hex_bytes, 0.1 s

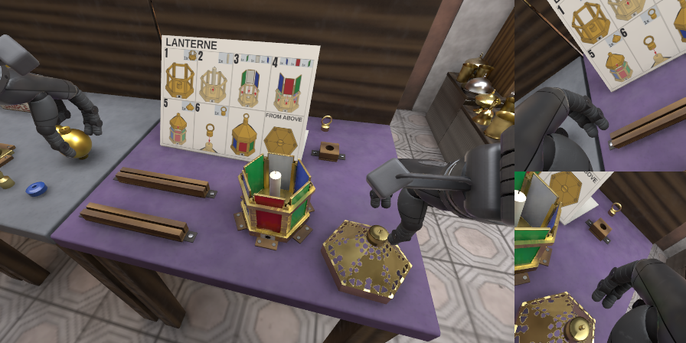R 189 308 211, 0 100 0, 7 0 100, 48, tips 15 15 125, 23 78 126, 6 79 126, -10 40 66, -21 39 60. L -314 247 342, 0 100 0, -11 0 -99, 48, tips 15 -15 125, 24 -78 126, 6 -78 125, -10 -41 66, -22 -39 59. Base. Head 6 32. Camera 451, -2 70 72, 100 2 0

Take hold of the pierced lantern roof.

80280082D8008008007EE80080080080080080080080080080080080080080080080080080080080080080F800800800800800800800800800800800800800800800800800800800800
